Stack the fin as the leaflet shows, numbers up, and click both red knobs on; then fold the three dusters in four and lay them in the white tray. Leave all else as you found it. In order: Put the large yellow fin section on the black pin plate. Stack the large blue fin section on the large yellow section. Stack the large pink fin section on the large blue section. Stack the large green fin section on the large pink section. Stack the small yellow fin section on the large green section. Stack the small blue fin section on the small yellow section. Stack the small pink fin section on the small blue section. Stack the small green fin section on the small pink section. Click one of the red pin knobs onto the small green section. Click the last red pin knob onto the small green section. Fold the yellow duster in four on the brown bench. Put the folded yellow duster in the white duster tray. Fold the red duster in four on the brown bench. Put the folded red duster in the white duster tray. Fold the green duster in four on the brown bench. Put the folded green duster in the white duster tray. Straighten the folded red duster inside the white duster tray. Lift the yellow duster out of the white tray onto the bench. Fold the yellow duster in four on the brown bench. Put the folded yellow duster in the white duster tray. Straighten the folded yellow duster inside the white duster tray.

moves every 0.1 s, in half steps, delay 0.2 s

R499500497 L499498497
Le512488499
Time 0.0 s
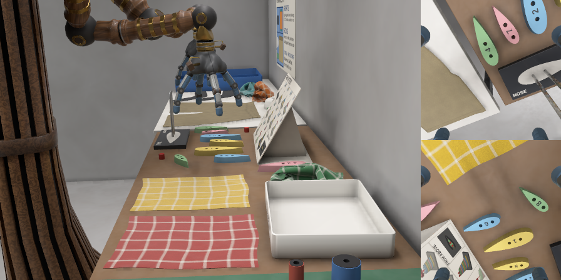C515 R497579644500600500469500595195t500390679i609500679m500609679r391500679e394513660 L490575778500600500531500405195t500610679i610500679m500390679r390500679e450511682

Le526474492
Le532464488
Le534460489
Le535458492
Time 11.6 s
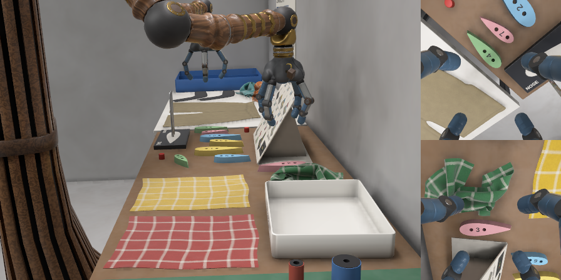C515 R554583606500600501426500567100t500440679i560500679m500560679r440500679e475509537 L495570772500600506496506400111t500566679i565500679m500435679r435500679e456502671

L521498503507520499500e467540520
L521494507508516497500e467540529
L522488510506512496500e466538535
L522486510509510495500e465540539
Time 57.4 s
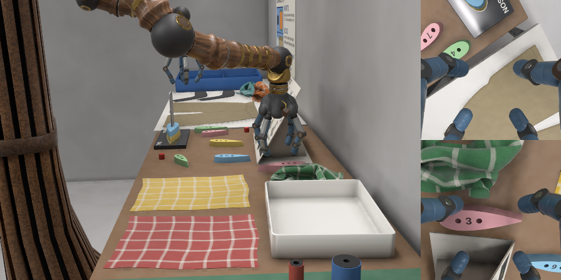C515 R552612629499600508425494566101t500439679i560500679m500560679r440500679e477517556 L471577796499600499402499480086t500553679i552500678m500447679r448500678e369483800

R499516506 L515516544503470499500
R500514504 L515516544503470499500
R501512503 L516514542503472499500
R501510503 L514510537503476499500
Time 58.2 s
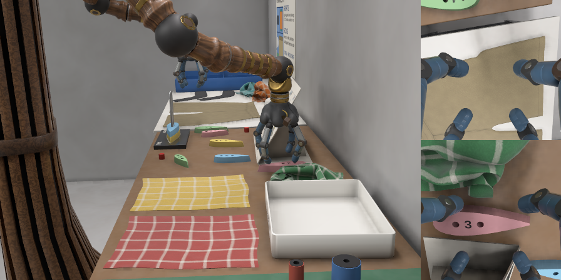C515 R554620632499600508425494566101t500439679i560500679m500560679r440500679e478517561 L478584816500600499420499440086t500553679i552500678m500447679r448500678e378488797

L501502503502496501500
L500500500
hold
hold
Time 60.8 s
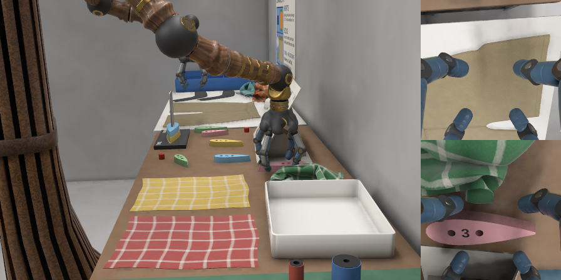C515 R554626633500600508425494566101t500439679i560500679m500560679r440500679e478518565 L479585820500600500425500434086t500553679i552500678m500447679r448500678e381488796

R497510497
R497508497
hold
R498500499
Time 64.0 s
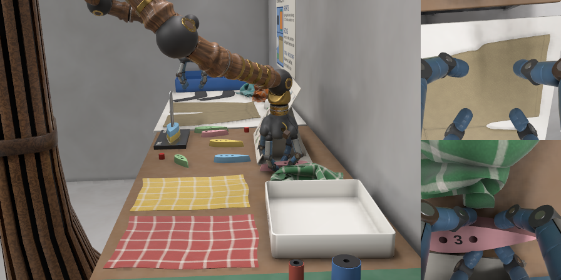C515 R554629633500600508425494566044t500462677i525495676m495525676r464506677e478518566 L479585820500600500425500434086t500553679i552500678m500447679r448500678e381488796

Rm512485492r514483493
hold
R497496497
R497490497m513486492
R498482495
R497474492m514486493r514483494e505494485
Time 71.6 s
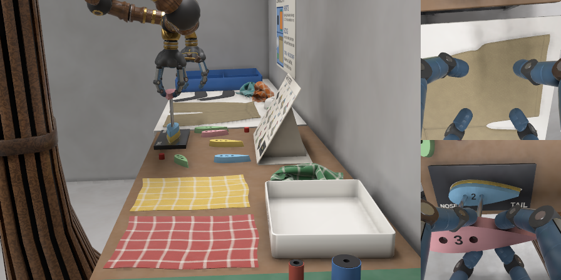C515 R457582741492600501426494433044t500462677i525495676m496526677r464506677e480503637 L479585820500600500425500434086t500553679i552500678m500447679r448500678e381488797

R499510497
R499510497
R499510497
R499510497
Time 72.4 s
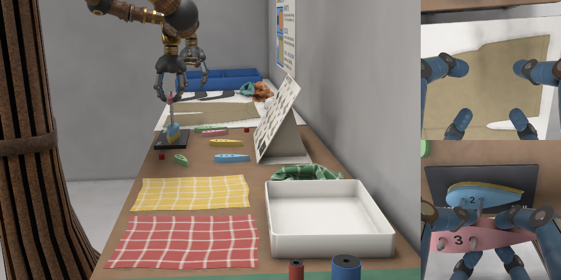C515 R457588741492600501426494433044t500462677i525495676m495526677r464506677e478504637 L479585820500600500425500434086t500553679i552500678m500447679r448500678e381488797

R499510497
R499508497
R500508496
R499510497
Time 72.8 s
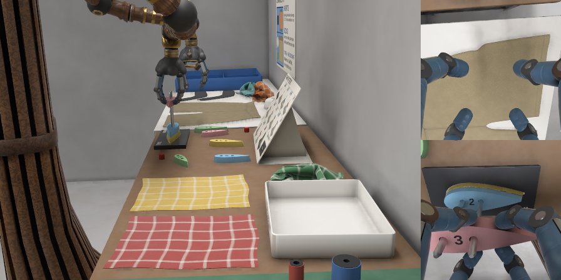C515 R457590741492600501426494433044t500462677i525495676m496526677r464506677e477505638 L479585820500600500425500434086t500553679i552500678m500447679r448500678e381488797

R501510498
R499508497
R500508496t501513494i485515491m514486492r512483494
R499510497
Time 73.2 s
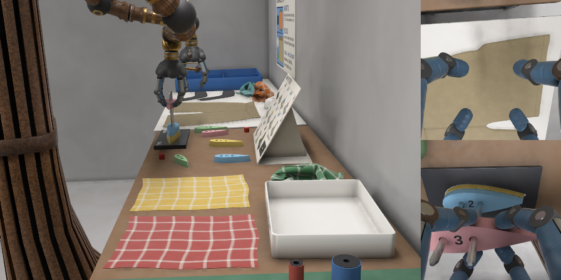C515 R457593741492600501426494433044t500462677i525496676m495526677r463506677e476505638 L479585820500600500425500434086t500553679i552500678m500447679r448500678e381488797

R499510497
R499510497e498494508
R499510497
R499508497
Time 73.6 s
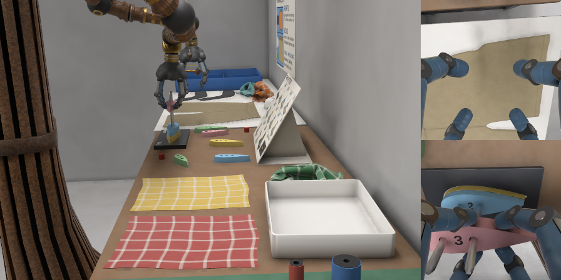C515 R457595741492600501426494433044t500462677i525496676m495526676r463506676e476506638 L479585820500600500425500434086t500553679i552500678m500447679r448500678e381488797

R499508497
R499510497
R499510497
R499510497
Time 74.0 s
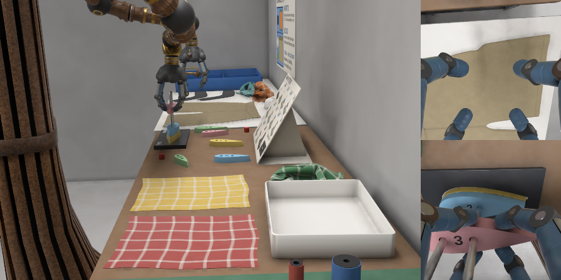C515 R457597741492600501426494433044t500462677i525496676m495526676r463506676e475506638 L479585820500600500425500434086t500553679i552500678m500447679r448500678e381487797

R499508497
R499508497
R499510497
R499510497
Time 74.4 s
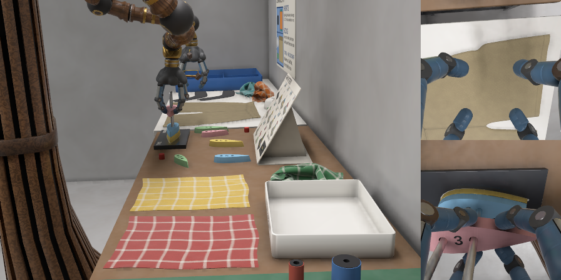C515 R457600741492600501426494433044t500462677i525496676m495526676r463506676e474506639 L479585820500600500425500434086t500553679i552500678m500447679r448500678e381487797

R499510497
R499508497
R499508497
R499510497
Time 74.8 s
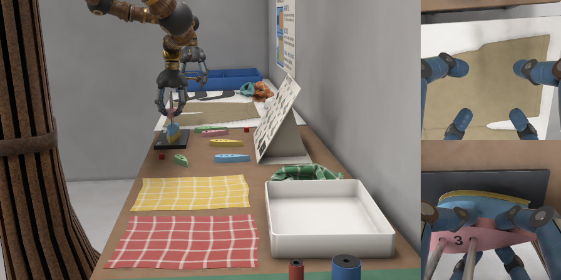C515 R457603741492600501426494433044t500462677i525496676m495526676r463506676e473507639 L479585820500600500425500434086t500553679i552500678m500447679r448500678e381487797

R499510497
R499508497
R499508497
R499508497
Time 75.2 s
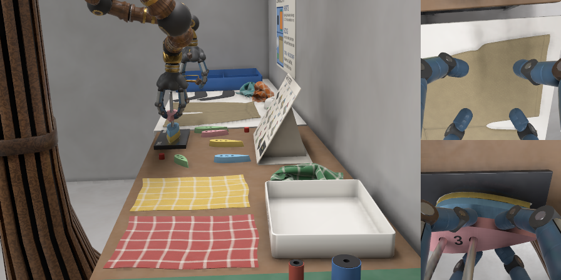C515 R457605741492600501426494433044t500462677i525496676m495526676r463506676e472507640 L479585820500600500425500434086t500553679i552500678m500447679r448500678e381487797

R499506497
R499504497
hold
hold
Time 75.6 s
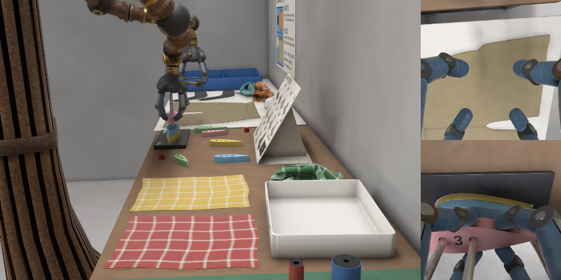C515 R457607741492600501426494433044t500462677i525496676m495526676r463506676e472508640 L479585820500600500425500434086t500553679i552500678m500447679r448500678e381487797

Rt500511495i488512493m512487494r511486496
Rt500505498i495504498m504495498r505496499
Rt500499500i501500500m500501500r499500500
Rt500499500
Rt500498500i502501500m501502500r498498500
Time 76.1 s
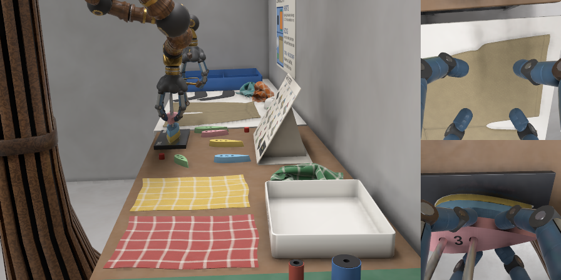C515 R458608741492600501426494433045t500462677i525495676m495526676r463506677e471508640 L479585820500600500425500434086t500553679i552500678m500447679r448500678e381487797

Rt500498500i502501500m501502500r498498500
Rt500495500i506501500m501505500r495498500
Rt500486501i520503501m503519501r486495501
Rt500483502i523503502m504521502r482494502
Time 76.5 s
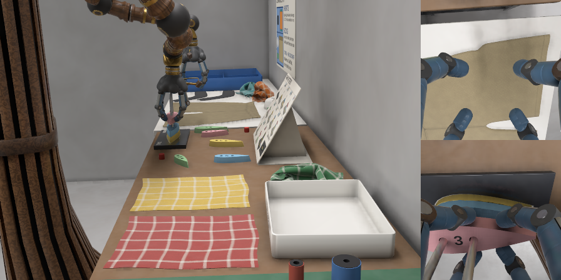C515 R458608741492600501426494433050t500459677i528495677m495529677r460507677e471508640 L479585820500600500425500434086t500553679i552500678m500447679r448500678e381487797

Rt500491502i518503502m504517502r489495502
Rt500499501i509502501m502509501r498498501
Rt500504500r503499500
hold
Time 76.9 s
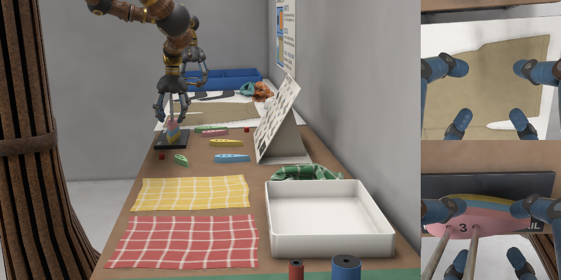C515 R458608741492600501426494433086t500444679i550499678m499549679r445501679e471508640 L479585820500600500425500434086t500553679i552500678m500447679r448500678e381487797

Rm501501500
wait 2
R499492497
R499486497
R500476496
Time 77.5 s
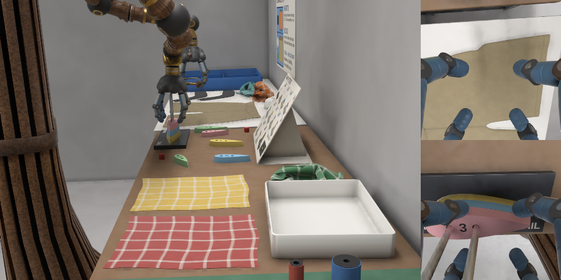C515 R457607741492600501426494433085t500448679i551499679m500552679r448500679e471508640 L479585820500600500425500434086t500553679i552500678m500447679r448500678e381487797

R500464496
R499448497
R499436497
R499422497e525476503
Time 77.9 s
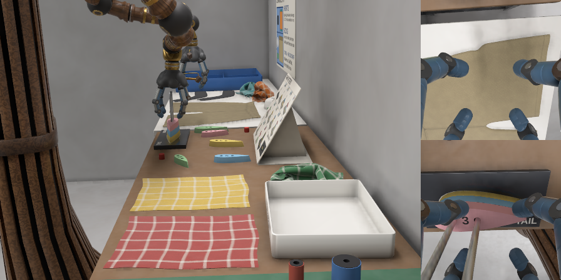C515 R458601741492600501426495433085t500448679i551499679m500552679r448500679e473507639 L479585820500600500425500434086t500553679i552500678m500447679r448500678e381487797

R496412498e529472504
R500408496500502500500e527472504
R501412489
R505432469498510499500
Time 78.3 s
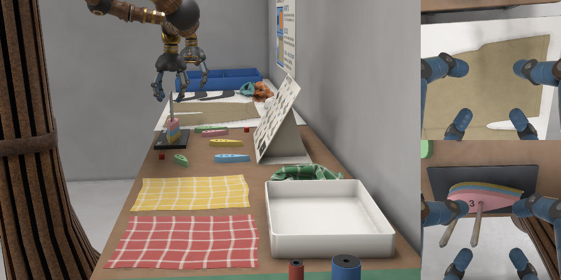C515 R458583741492600502426496433085t500448679i551499679m500552679r448500679e479504637 L479585820500600500425500434086t500553679i552500678m500447679r448500678e381488797

R510458445496518498500
R517478424496524498500
R522490413497528497500
R520498408497530497500
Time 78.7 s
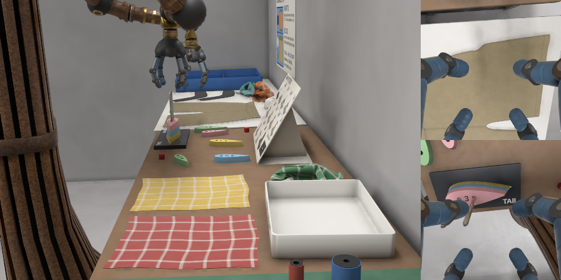C515 R460570733494600502419496441085t500448679i551499679m500552679r448500679e484503630 L479585820500600499425499434086t500553679i552500678m500447679r448500678e381487797

R520498408495532496500
R520498408495532496500
R521498411495530496500
R521500411495530496500e504512429
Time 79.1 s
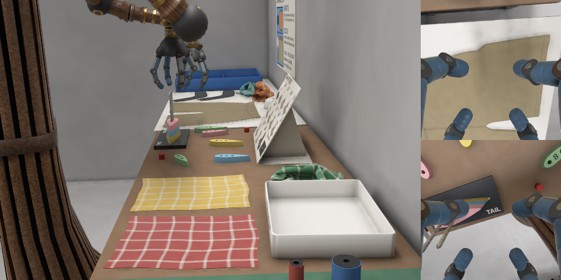C515 R465569713498600502408499462085t500448679i551500679m500552679r448500679e485511611 L479585819500600500425500434086t500553679i552500678m500447679r448500678e381487797

R522500409495532497500e521492426
R526500406496532500500e533476423
R524502405497530501500e523484418
R524502405497530501500e499500416 L498498495
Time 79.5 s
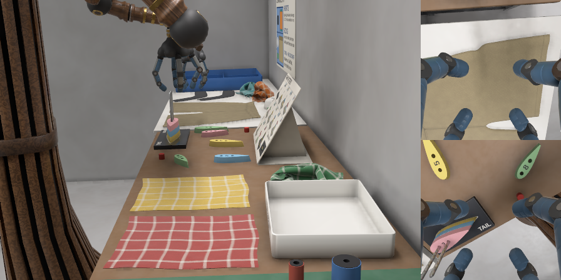C515 R470569694500600502401501485085t500448679i551500679m500552679r448500679e485514593 L479585820500600500425500434086t500553679i552500678m500447679r448500678e381487797

R523502407497530501500e505484417 L500500491
R523502407497532501500e508476416 L502504486
R526502406497532501500 L504508478500498500500
R526502406497532501500 L508512468
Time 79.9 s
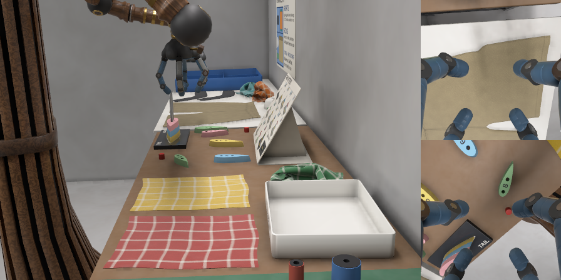C515 R476569673501600501400501509085t500448679i551500679m500552679r448500679e488511572 L480586819500600500425500434086t500553679i552500678m500447679r448500678e381488797

R525502408497530501500 L510514463
R523502407497530501500 L512518455
R524502405497532501500 L515522449e517516488
R525502408497532501500 L517524444501500498500e519516487
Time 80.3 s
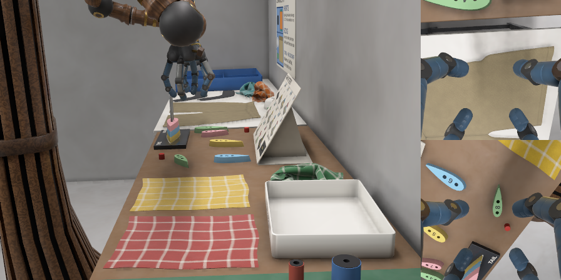C515 R481569653501600501405500532085t500448679i551500679m500552679r448500679e483510551 L482589812500600499425499434086t500553679i552500678m500447679r448500678e382490795

R525502408497530501500 L516526441e520518485
R525502408499530502500 L516526441
R525502408500532500500e447488429 L516526441
R523500407498532499500e444488435 L516528441
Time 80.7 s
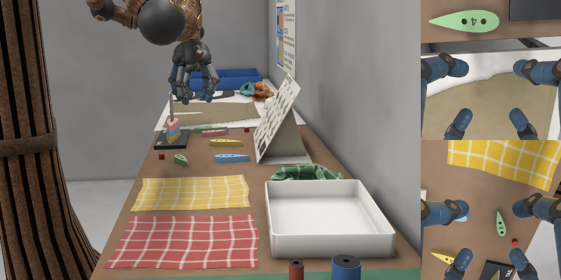C515 R487570633500600501416500554085t500448679i551500679m500552679r448500679e472508532 L486595800500600500425500434086t500553679i552500678m500447679r448500678e385494792

R522500409497530501500e446484440 L514530445
R523500412499530502500e446482444 L512536450
R522500413500530500500e447482449 L511544457
R521500422498526499500e453484458 L507550466
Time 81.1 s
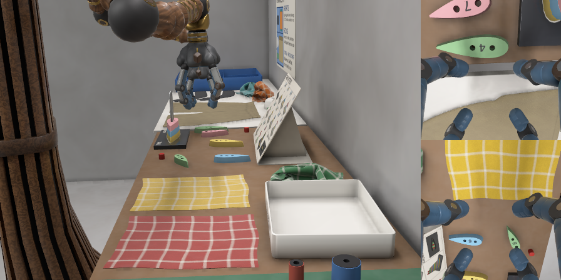C515 R492570613500600500431500573085t500448679i551500679m500552679r448500679e459504515 L489602787500600500425500434086t500553679i552500678m500447679r448500678e389499788

R518500431498522499500e460488468 L502554472
R514500445498518499500 L500558480
R509500458500514500500 L500558487
R504500471500510500500 L499550493
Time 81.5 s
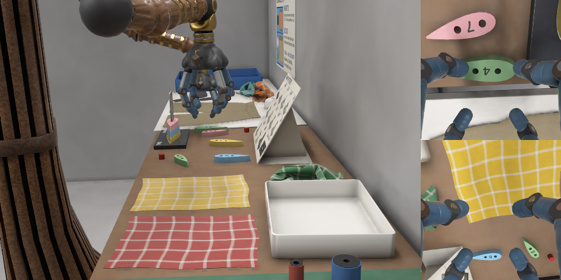C515 R497570596501600500447500585085t500448679i551500679m500552679r448500679e447500505 L491615780500600500425500434086t500553679i552500678m500447679r448500678e393505782

R504498482498506499500 L499544497
R502498492498504499500 L498536499e519506487
L498528499
R498500499500500500500 L498516499
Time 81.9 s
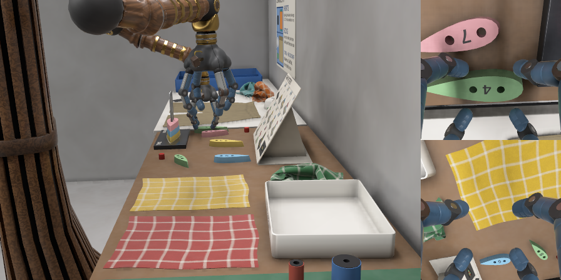C515 R498570590501600500453500588085t500448679i551500679m500552679r448500679e443499502 L491626779500600499425500434086t500553679i552500678m500447679r448500678e397509777

L498510499
R496498498
hold
hold
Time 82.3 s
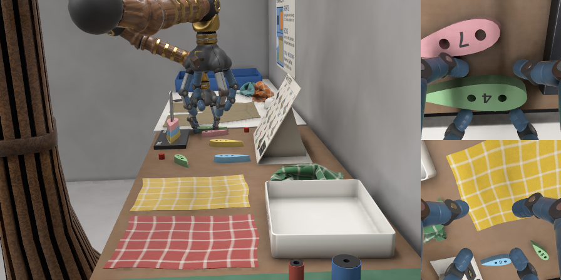C515 R499570590500600500453500588085t500448679i551500679m500552679r448500679e442499502 L491630779500600500425500434086t500553679i552500678m500447679r448500678e399510775

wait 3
R499498502
hold
R497500501
hold
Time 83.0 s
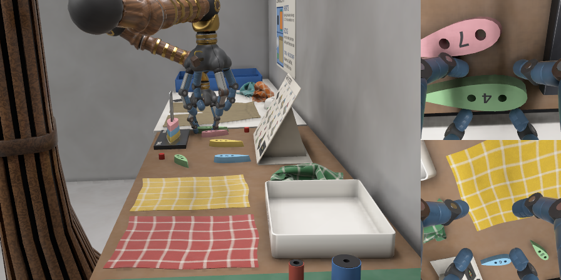C515 R499570590500600500453500588085t500448679i551500679m500552679r448500679e442499502 L491630779500600500425500434086t500553679i552500678m500447679r448500678e399510775

hold
Lt500498500i499500501m500502500r501500501
Lt500492500i494500501m500508500r506500501
Lt500488500i489500500m500513500r511500500
Lt500487500i487500500m500513500r513500500
Lt500488500i487500500m500513500r513500500
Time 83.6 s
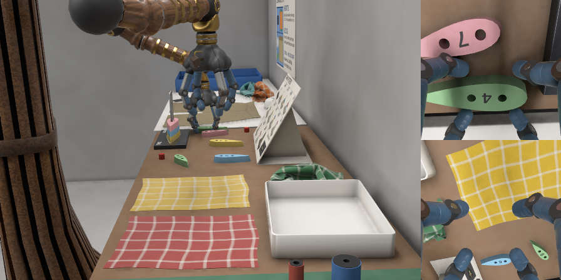C515 R498570590500600500453500588085t500448679i551500679m500552679r448500679e443499502 L491630779500600500425500434081t500550679i551500679m500449679r449500679e399510775

Lt500497499i495500499m500505499r505500499
Lt500493496i489500495m501512495r511500495
Lt500487493i481500491m501520490r519501491
Lt500485493i479499490m501521490r521501490
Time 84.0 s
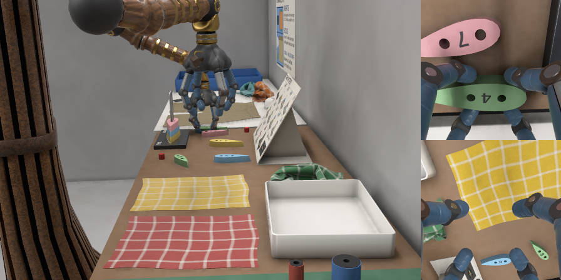C515 R498570590500600500453500588085t500448679i551500679m500552679r448500679e443499502 L491630779500600500425500434058t500538680i540500680m499461680r460500680e399510775

Li481497492
Lt500487495i483495493m503519492r519504492
Li483494493
Lr519505492
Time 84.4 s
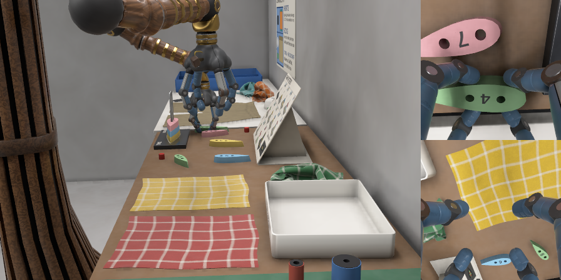C515 R498570590500600500453500588085t500448679i551500679m500552679r448500679e443499502 L491630779500600500425500434053t500536678i536503677m498464678r462498678e399510775

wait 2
L498494499
L498486499i483493493m504519492r519506492
L497474501
L496462500
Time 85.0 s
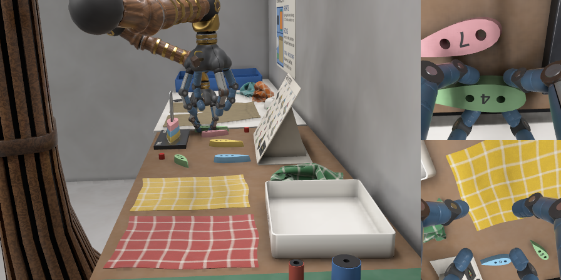C515 R499570590500600500453500588085t500448679i551500679m500552679r448500679e443499502 L492629779500600500425500434053t500536678i536503677m498464678r462498678e399510775

L496452498500502500500
L496446498500506500500i483492493m505519492r519507492e492480523
L496444498500516500500e494474528
R498498499 L495446497499524502500e496472527
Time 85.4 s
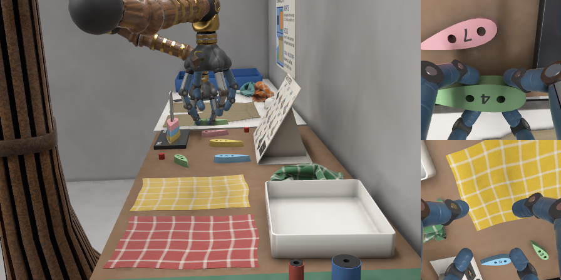C515 R498570590500600500453500588085t500448679i551500679m500552679r448500679e443499502 L491620779501600500424501435053t500536678i536502677m498464678r462498678e395508778

L494450495499528502500e497472525
L494450495500530500500i483491493m506519492r519508492e497472525
L493450497500532500500
L491452496499532502500
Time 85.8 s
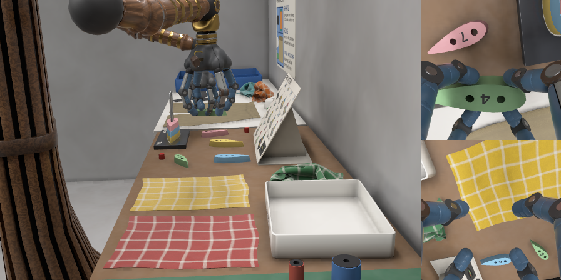C515 R498570590500600500453500588085t500448679i551500679m500552679r448500679e443499502 L490608778501600501413501450053t500536678i536502677m498464678r462499678e392502785

L494452495499530502500
L494452495499530502500i483490493r519509492
L492454494499532502500
L492454494500532500500e501464522
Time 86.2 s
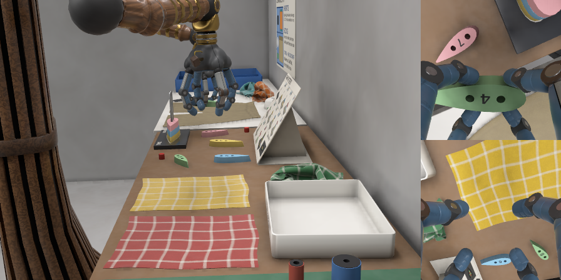C515 R498570590500600500453500588085t500448679i551500679m500552679r448500679e443499502 L489598777500600501404501473053t500536678i537502677m498464678r462499678e390496790

L488458492500530500500m508519491r520509491e499464522
L486460491499530502500
L485462489497532501500
L485462489498532499500
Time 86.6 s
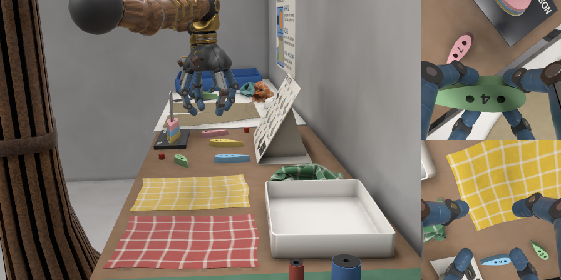C515 R498570590500600500453500588085t500448679i551500679m500552679r448500679e443499502 L487588776500600501400500497053t500536678i536501677m497464678r462499678e389488795

L484462491500530500500
L484462491499530502500i484489493m509519492r520510491
L484462491499532502500
L484464488500532500500e501466516
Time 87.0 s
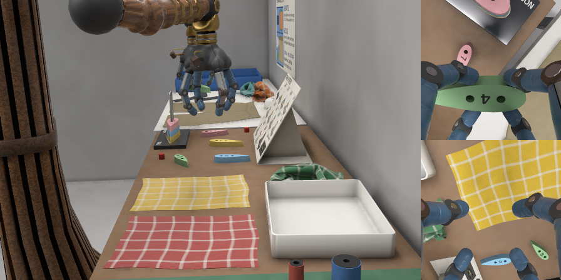C515 R498570590500600500453500588085t500448679i551500679m500552679r448500679e443499502 L484580774501600501402501522053t500536678i536501677m497464678r462499678e387482799

L476468480500530500500e495468515
L465474475499528502500e486476511
L451484464499526502500e476484509
L439490456500524500500e468488507
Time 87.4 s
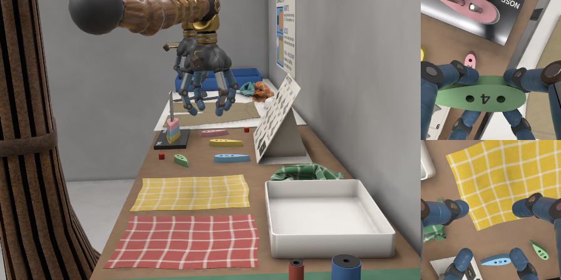C515 R499570590500600500453500588085t500448679i551500679m500552679r448500679e443499502 L480572770501600501411500545053t500536678i536501677m497464678r462499678e385474803

L434494452500522500500i484488493m510519492r520511491e464492506
L434496452499522502500e470492504
L443500456499520502500e477494503
L454506466499516502500e484498501
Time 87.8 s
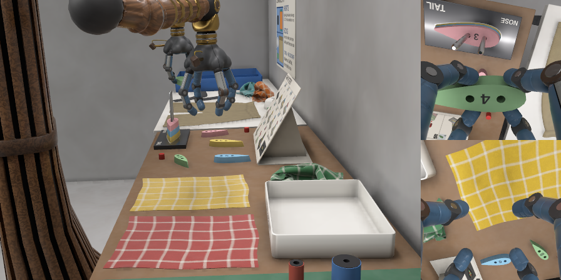C515 R498570590500600500453500588085t500448679i551500679m500552679r448500679e443499502 L466571761501600501420500561053t500536678i536501677m497463678r462500678e377471805

L469514477499510502500t499487494m511519491e488502501
L481516484497506501500
L489516490
L496512498
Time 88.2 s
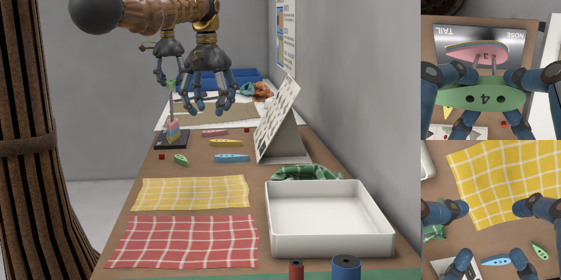C515 R498570590500600500453500588085t500448679i551500679m500552679r448500679e443499502 L458573754500600500428500569053t500536678i537501677m498463678r462500678e372471805

L498506499500500500500
L498500499
Lt499487495i484488493m512519491r520512491
hold
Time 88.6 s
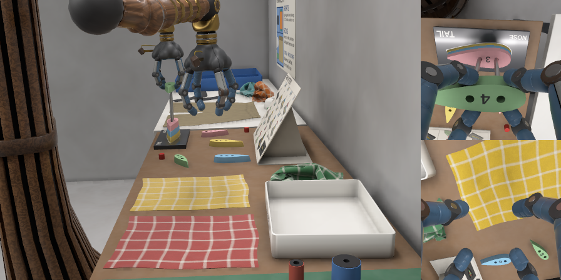C515 R498570590500600500453500588085t500448679i551500679m500552679r448500679e443499502 L457575753500600500428500570053t500536678i537501677m498463678r462500678e372472804

hold
L498500499500502500500
L498504499500504500500
L498508499500504500500
L498508499
L499508497501502498500t499487494m513519491
